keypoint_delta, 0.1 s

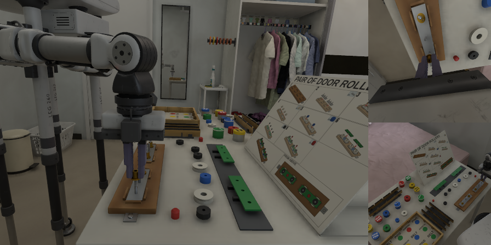R -88 206 394, 0 100 1, 100 0 3, 11. Base. Camera 274, 1 25 97, 100 -4 0

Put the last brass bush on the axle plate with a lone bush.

R500505500511500500489500500 B500500500
